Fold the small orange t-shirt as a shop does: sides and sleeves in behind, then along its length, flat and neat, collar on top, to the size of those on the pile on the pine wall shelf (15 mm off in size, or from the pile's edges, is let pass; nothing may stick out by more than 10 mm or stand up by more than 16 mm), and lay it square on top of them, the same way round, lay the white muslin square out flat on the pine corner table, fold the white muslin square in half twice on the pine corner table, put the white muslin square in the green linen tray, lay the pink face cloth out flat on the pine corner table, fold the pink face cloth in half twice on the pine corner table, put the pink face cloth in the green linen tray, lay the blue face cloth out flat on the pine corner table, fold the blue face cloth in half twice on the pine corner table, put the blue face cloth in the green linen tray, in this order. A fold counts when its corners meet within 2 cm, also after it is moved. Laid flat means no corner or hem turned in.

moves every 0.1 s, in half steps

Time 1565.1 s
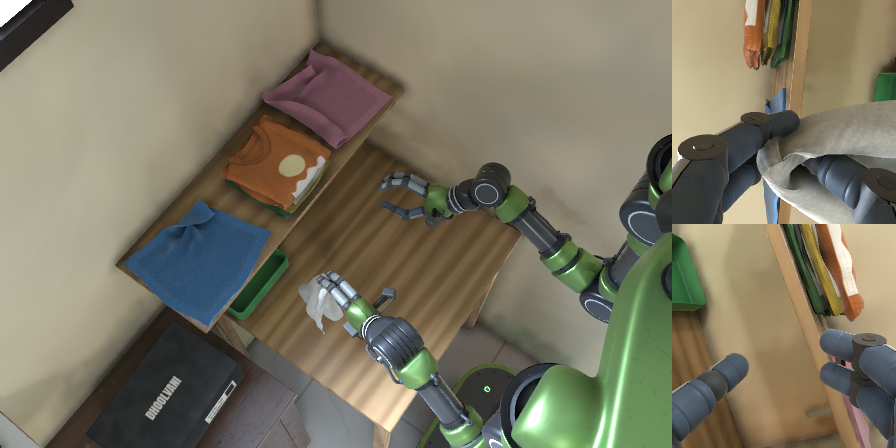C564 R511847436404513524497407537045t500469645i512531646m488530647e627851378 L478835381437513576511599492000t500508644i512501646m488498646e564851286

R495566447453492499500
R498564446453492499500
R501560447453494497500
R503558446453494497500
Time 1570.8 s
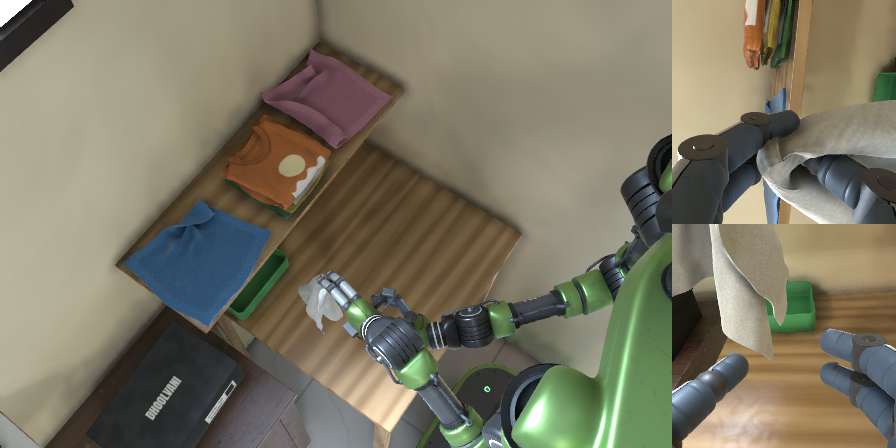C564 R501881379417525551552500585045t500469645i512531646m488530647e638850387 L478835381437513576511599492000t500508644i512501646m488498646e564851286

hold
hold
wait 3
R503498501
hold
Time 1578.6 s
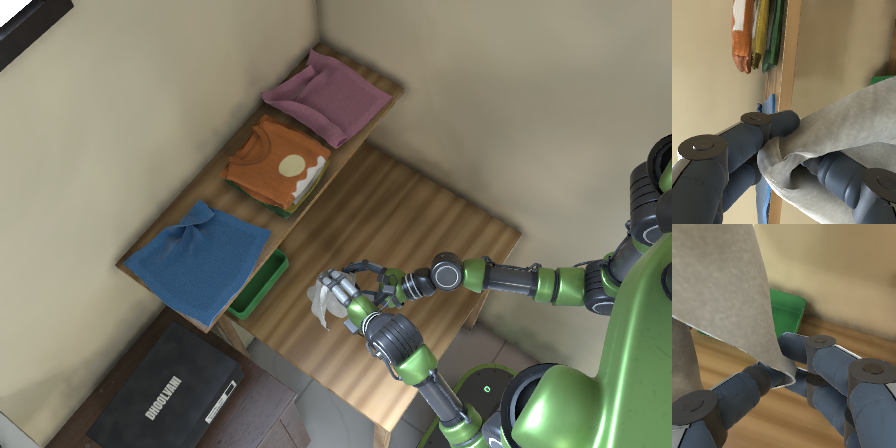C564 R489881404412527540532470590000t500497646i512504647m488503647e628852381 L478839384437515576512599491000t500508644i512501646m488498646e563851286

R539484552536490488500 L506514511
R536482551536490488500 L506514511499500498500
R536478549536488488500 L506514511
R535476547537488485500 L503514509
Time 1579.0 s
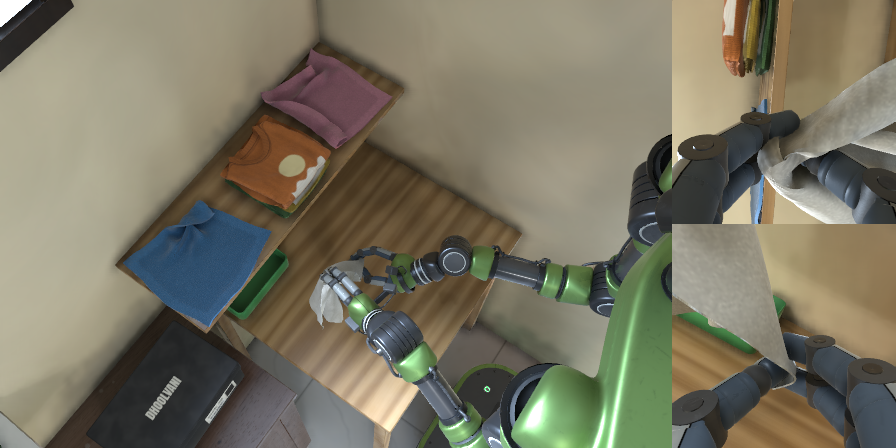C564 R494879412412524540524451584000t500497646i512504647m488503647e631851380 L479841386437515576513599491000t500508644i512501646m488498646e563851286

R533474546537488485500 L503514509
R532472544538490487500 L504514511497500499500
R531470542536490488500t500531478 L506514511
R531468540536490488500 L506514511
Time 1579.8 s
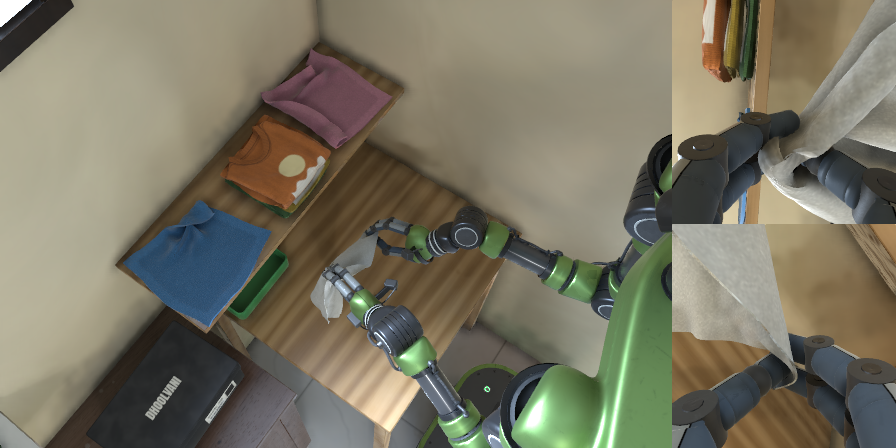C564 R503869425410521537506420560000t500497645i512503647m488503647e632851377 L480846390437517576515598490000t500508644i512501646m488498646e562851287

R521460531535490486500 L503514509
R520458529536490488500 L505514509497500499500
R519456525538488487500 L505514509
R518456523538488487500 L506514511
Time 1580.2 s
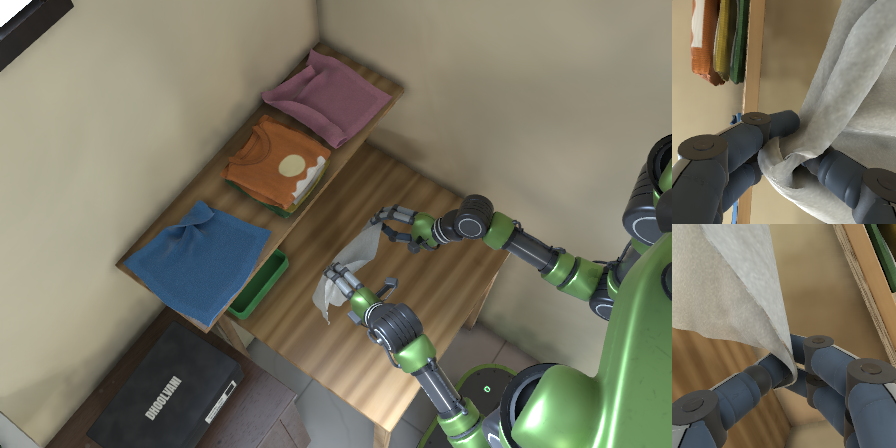C564 R506863430409521536496410543000t500497645i512503647m488503647e631851377 L480848392437518576515598489000t500508644i512501646m488498646e561852287

R515454520538488487500i500475485 L504514511
R513454519536490488500 L504514511499500498500
R512454517536490488500 L504514511
R511456513536490488500 L505514509
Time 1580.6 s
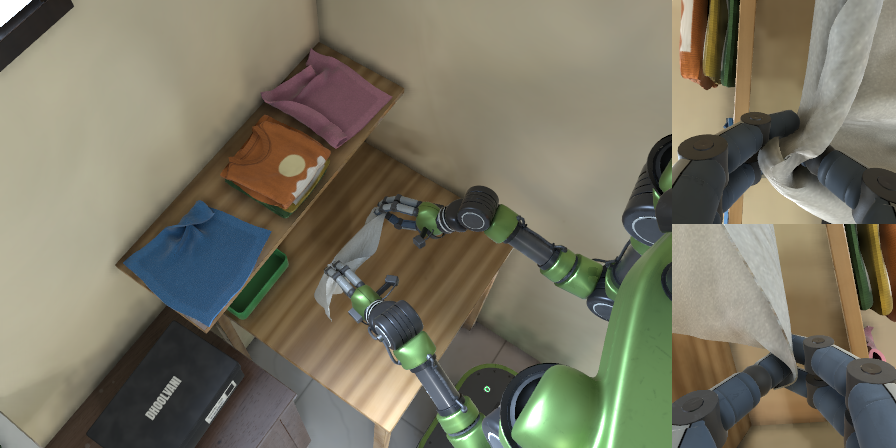C564 R508856433408520534488404524000t500497645i512503647m488503647e630851378 L480851394437519576516598488000t500508644i512501646m488498646e561852288

R507468508527492491500 L504510507
hold
hold
R502496499
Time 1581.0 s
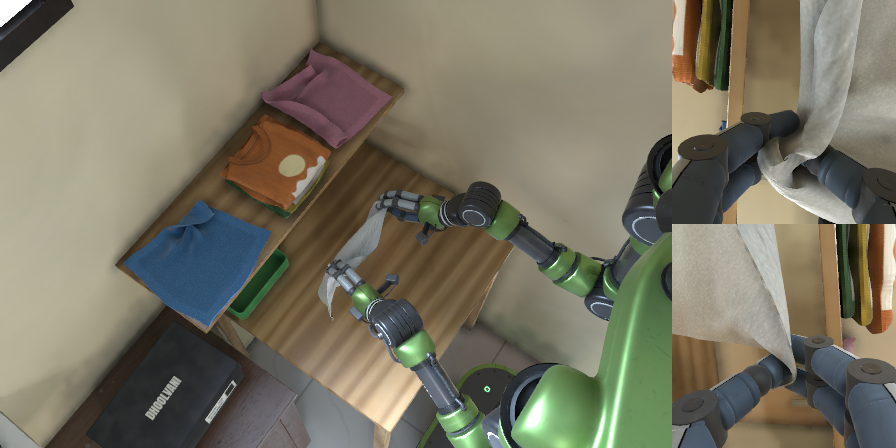C564 R509852435408520533483402512000t500497645i512503647m488503647e629851378 L481852395437520576517598488000t500508644i512501646m488498646e561852288

hold
hold
hold
hold
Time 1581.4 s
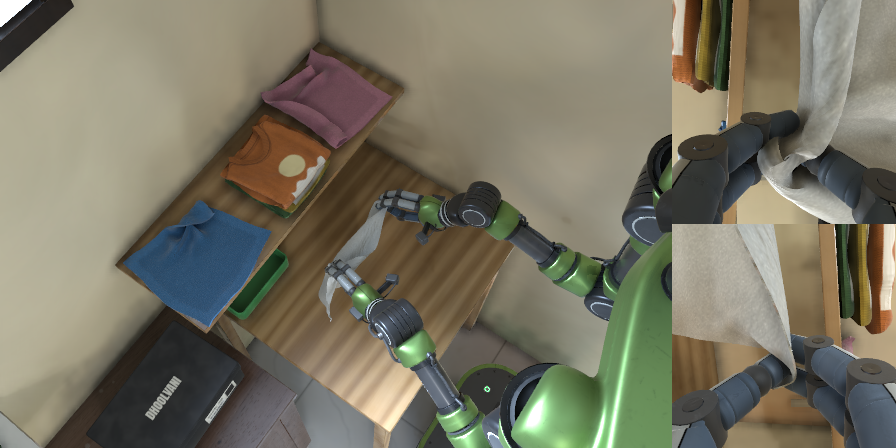C564 R509852435408520533483402512000t500497645i512503647m488503647e629851378 L481852395438520576517598488000t500508644i512501646m488498646e561852288

hold
hold
hold
hold
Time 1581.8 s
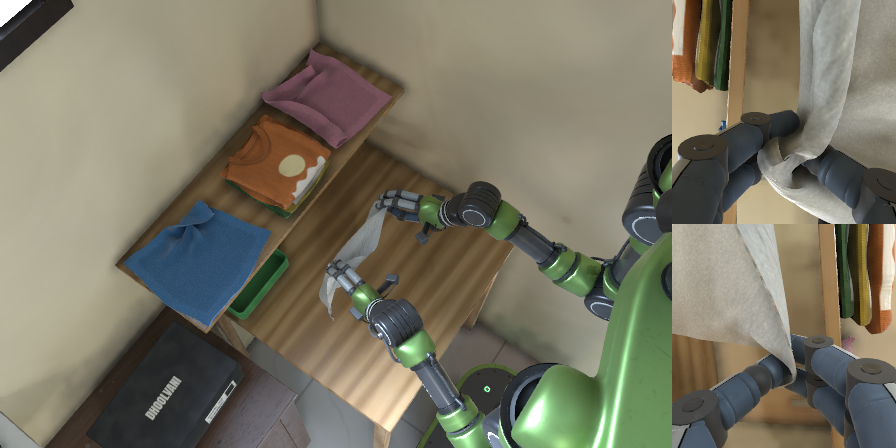C564 R509852435408520533483402512000t500497645i512503647m488503647e629851378 L481852395438520576517598488000t500508644i512501646m488498646e561852288

hold
hold
hold
R512514492499500498500 L509516490499500498500
R521530487 L520532483
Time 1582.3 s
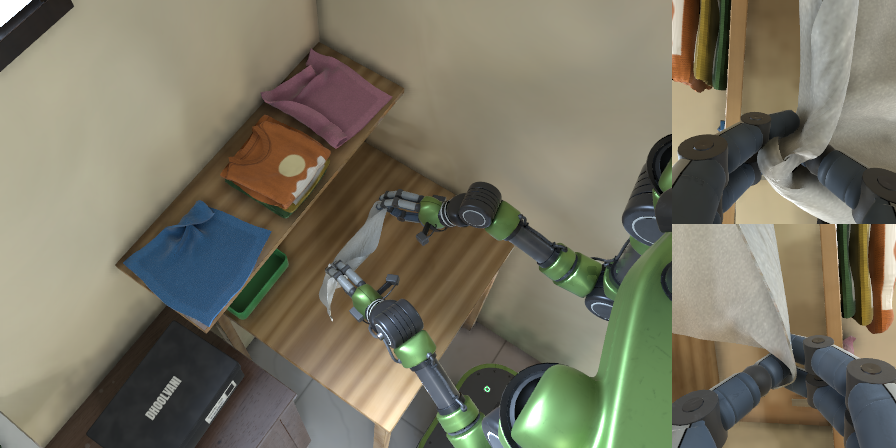C564 R510853434408520533483402513000t500497645i512503647m488503647e629851378 L481853394438520575517598488000t500508644i512501646m488498646e561852288

R530544481499500496500 L526544478497500497500
R533548478499500496500 L530548477
R535550478499500496500 L531550475497502497500
R535550478499500496500 L533550474497502497500
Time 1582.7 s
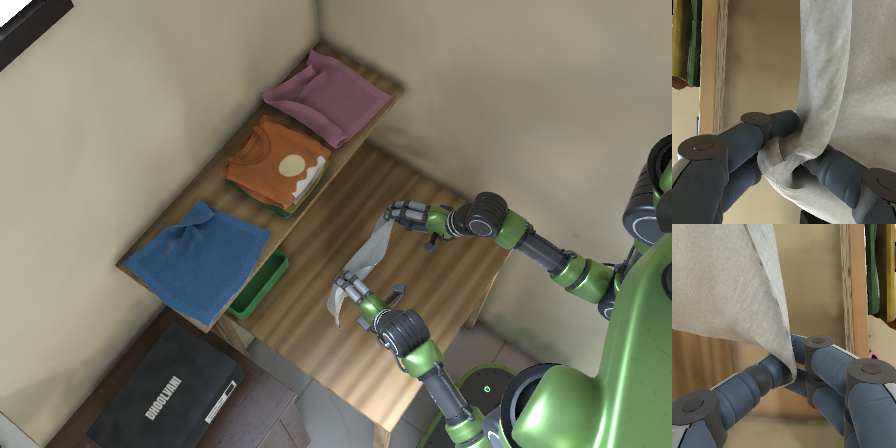C564 R515861431408522533481403513000t500497645i512503647m488503647e635850375 L486861391438522575519597487000t500508644i512501646m488498646e564851283

R536548475496500495500 L535548473496500495500
R540546474496498493500 L537546473496500495500
R541544471496498493500 L540544469496500493500
R543542471496498493500 L542544469496500493500
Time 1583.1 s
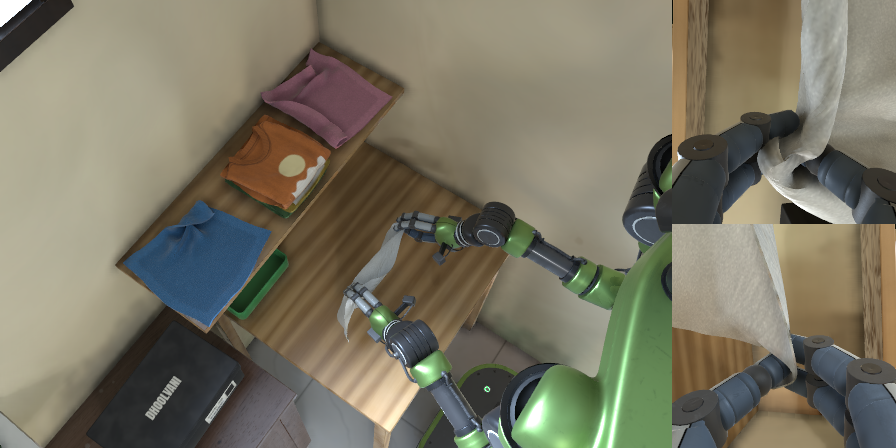C564 R520868427409526532478404516000t500497645i512503647m488503647e641849372 L491869387439526575522596485000t500508644i512501646m488498646e568850277

R544542468496500493500 L544542468493500492500
R544542468495500491500 L544542468493500492500
R544542468493500492500 L542542469493500492500
R545542470493498492500 L542542469495500491500
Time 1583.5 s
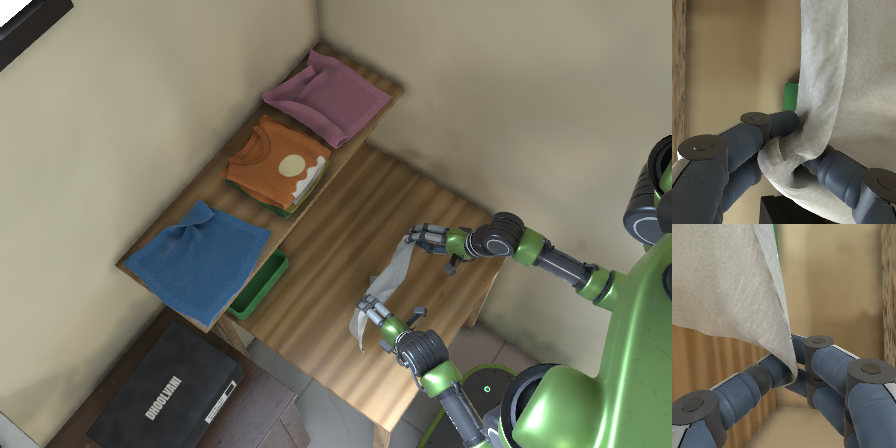C564 R526874423410530531474405518000t500497645i512503647m488503647e648847369 L497875382440530574525595482000t500508644i512501646m488497646e571848271

R545544470493498492500 L544544468495500491500
R545544470493498492500 L544544468495500491500
R546544467493498492500 L546546467493500492500
R546546467493498492500 L546546467493502492500
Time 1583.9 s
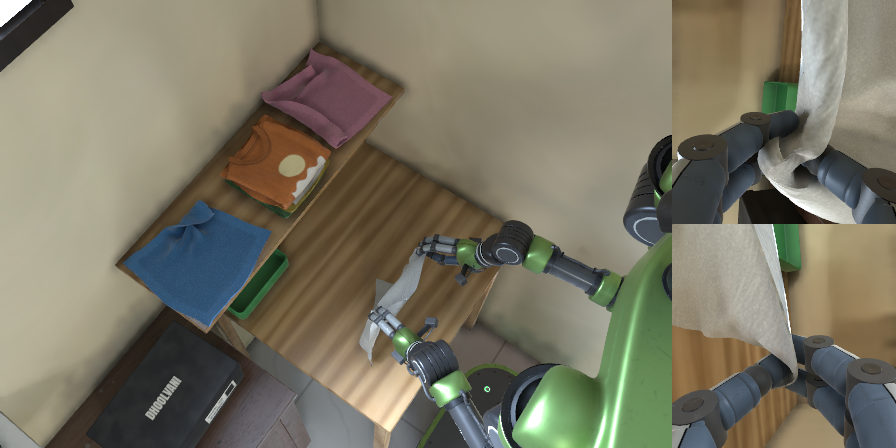C564 R534882418411536529470407522000t500497645i512503647m488504647e654845366 L505883377441536573530593479000t500508644i512501646m488498646e572846265

R546546467495498491500 L546548467493500492500
R546546467494498489500 L546546467493500492500
R546546467492498490500 L546546467492500490500
R546546467492498490500 L546546467492502490500
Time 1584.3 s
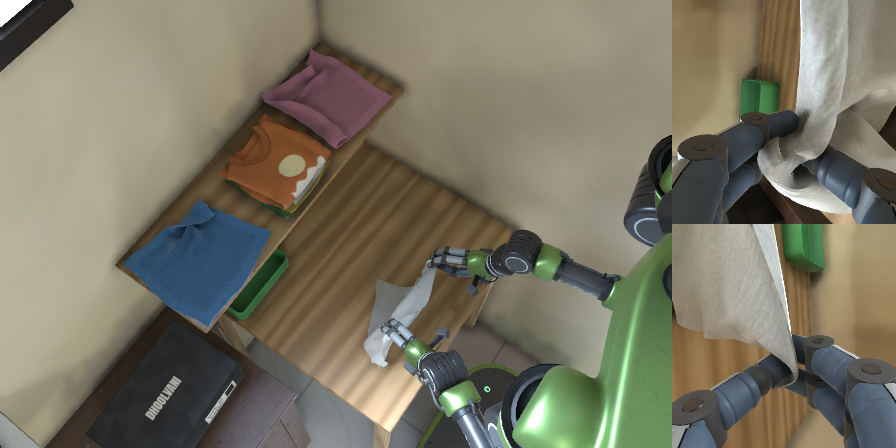C564 R541890413413541527465410525000t500497645i512503647m488504647e659842363 L512890372443541571535590475000t500508644i512501646m488498646e573844259

R546548467493498492500 L546546467492500490500
R546546467493498492500 L546548467495500491500
R546546467493498492500 L546548467495500491500
R546546467492498490500 L544548468493500492500
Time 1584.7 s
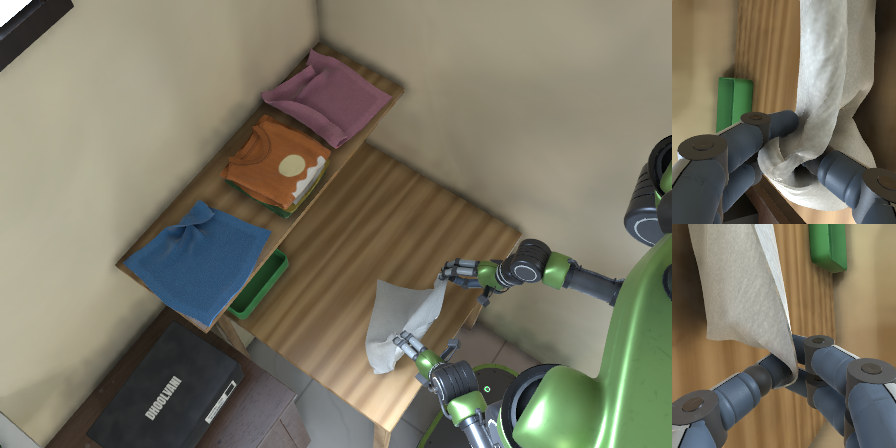C564 R548897408415546524461412528000t500497645i512503647m488504647e664839361 L519898367446546570539588473000t500508644i512501646m488498646e572842254

R546546467492498490500 L544546468492500490500
R546546467492498490500 L544546468492500490500
R545548470493498492500 L544546468492502490500
R545548470493498492500 L544546468493502492500
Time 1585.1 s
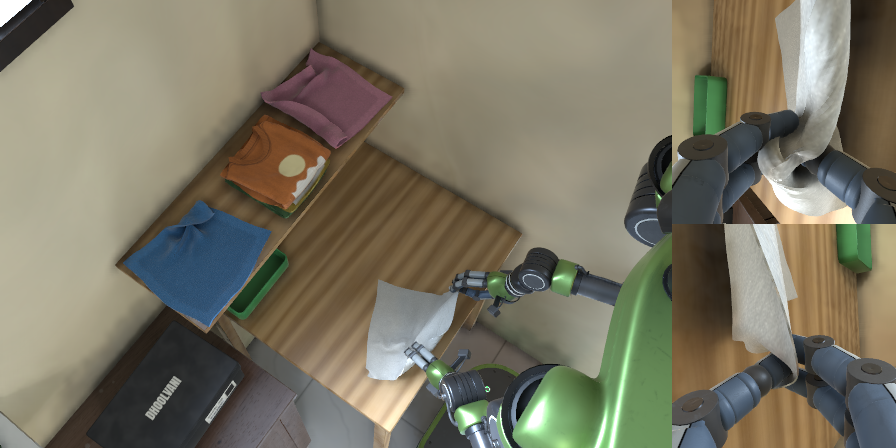C564 R555905402417551522456416531000t500497645i512503647m488504647e668837360 L526905362448552568544585469000t500508644i512500646m488498646e570840249

R543546471491498492500 L542546469493500492500
R541546471491498492500 L541546471495500491500
R539544472491498492500 L539544472494500489500
R538544474492498490500 L537546473492500490500
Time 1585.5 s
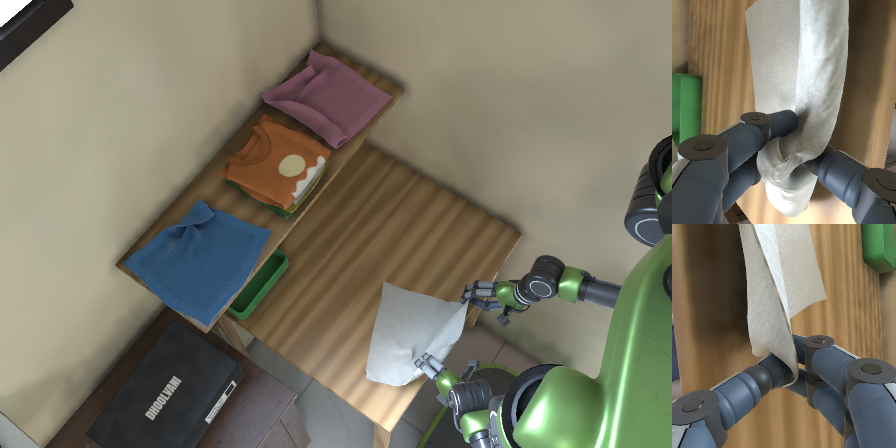C564 R562912398419555518452419534000t500497645i512503647m488504647e670835359 L533912357451556566548581467000t500508644i512500646m488498646e566839246

R538544474492498490500 L537544473492500490500
R536542475493498492500 L536544475493500492500
R536540475493498492500 L536540475495500491500
R536538475493498492500 L536538475495502491500
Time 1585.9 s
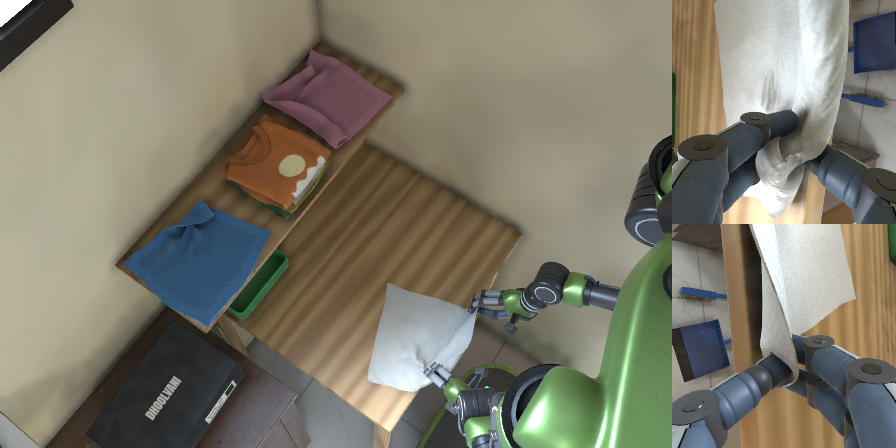C564 R568919394421560515448422536000t500497645i512503647m488504647e672834358 L538919353453561564551578464000t500508644i512500646m488498646e561839245

R536536475493498492500 L536534475493502492500
R534532476494498494500 L532530476493500492500
R524522483494498496500 L524522483
R514512491
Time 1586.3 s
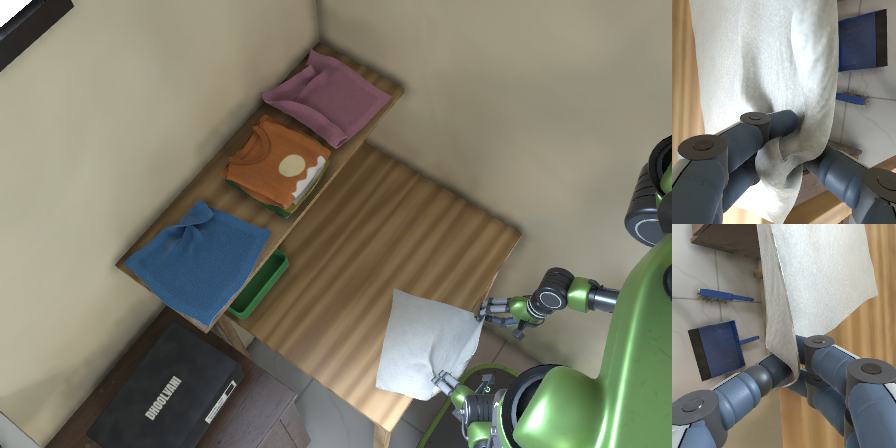C564 R572923390423562513446425538000t500497645i512503647m488504647e673833358 L543924350456564563554575462000t500508644i512500646m488498646e556838244

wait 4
L500500500
hold
R498500501 L499502503
hold
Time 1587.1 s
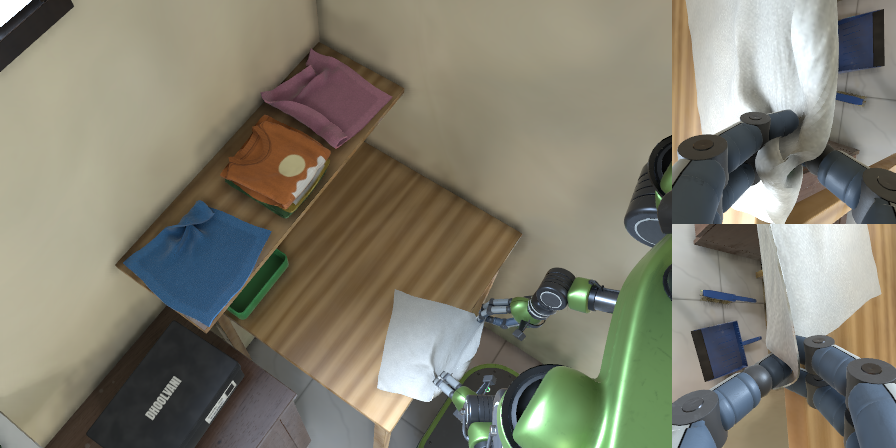C564 R573924390423563512445426539000t500497645i512503647m488504647e673833357 L544924350456565562554574461000t500508644i512500646m488498646e556838244

hold
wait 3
R500502500t500526482i500479487m500478487
R502502499t500507493i500496495m500496495
R503504501499502498500t500483500i500516499m500516499
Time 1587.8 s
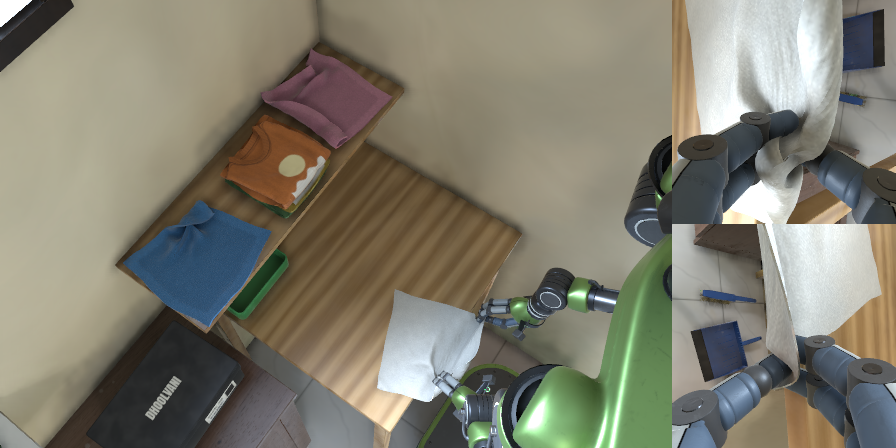C564 R573924390423563512445426539000t500497645i512504646m488504647e673833357 L543925350456565562554574461000t500508644i512500646m488498646e556838244

Rt500477501i500519500m500518499
R503504501t500472502i500525501m500523501
Rt500482501i500517501m500517501
R502502499t500493500i500508500m500509500
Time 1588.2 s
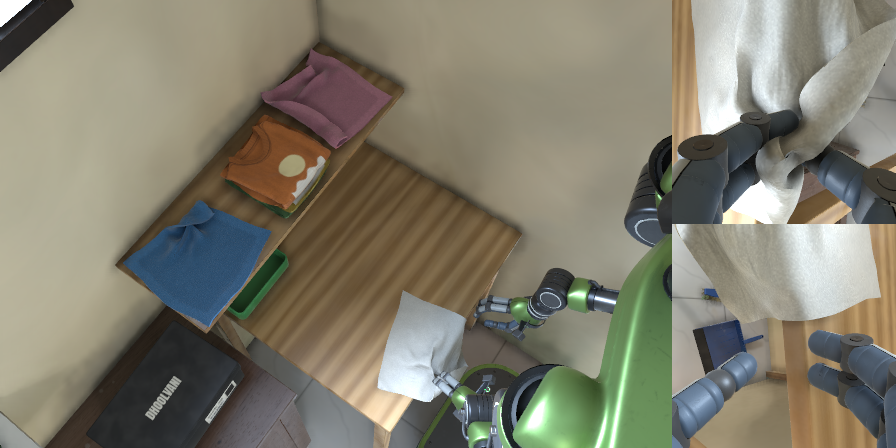C564 R573925390424563513445426539037t500471646i512526647m488525647e673833357 L543925350456565562554574461000t500508644i512500646m488497646e556838244

R502502499501500497500m500503500
hold
R503504501
R503504501
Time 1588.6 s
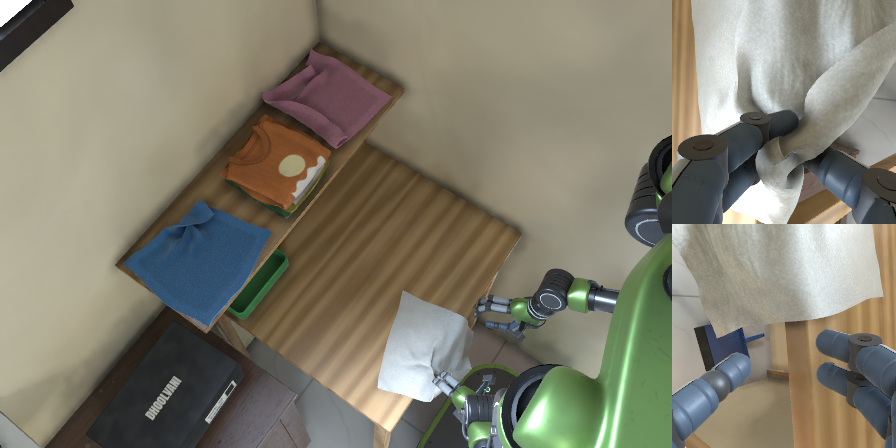C564 R573925390424564513444427539041t500471645i512528646m488528646e673833358 L543925350456565562554574461000t500508644i512500646m488497646e556838244

R505504502499502498500
R509502508499504496500
R513500514499504492500
R516498522499506490500
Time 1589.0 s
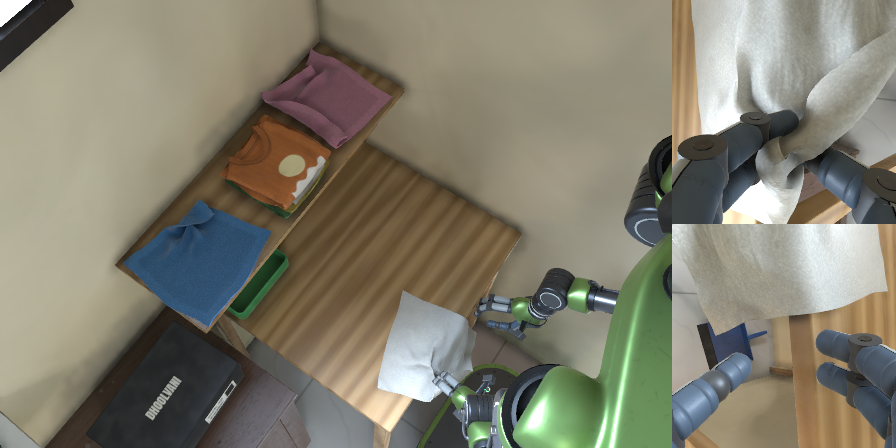C564 R575925391426566514444428540041t500471645i512528646m488528646e672833356 L543925350456565562554574461000t500508644i512500646m488497646e556838244

R519498525498506488500
R519498525498506488500
R517496526498506488500
R513482525498504488500
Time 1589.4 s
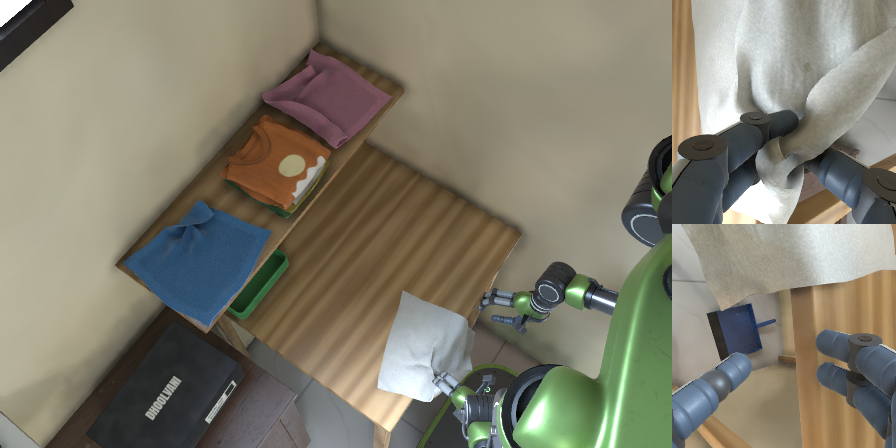C564 R578925395430570515440432542040t500471645i512528646m488528646e667833349 L543925350456565562554574461000t500508644i512500646m488497646e556838244

R508468525496502489500
R501456521494502489500
R491452518492504488500
R479452513491508486500
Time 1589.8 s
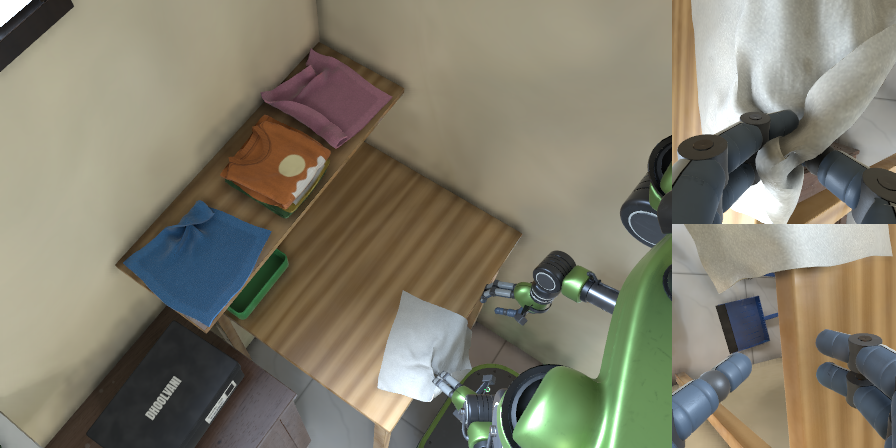C564 R578920398435575514437437545040t500471645i512528646m488528646e664834346 L543925350456565562554574461000t500508644i512500646m488497646e556838244

R467454507491512486500
R453458503491516486500
R442460498489518485500
R437462496489520485500
